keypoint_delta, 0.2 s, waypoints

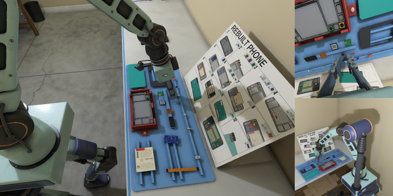R 87 541 468, 30 95 2, -11 1 99, 20. Camera 578, -2 78 63, 100 3 0

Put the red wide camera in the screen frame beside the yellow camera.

R512498501480506501480506501
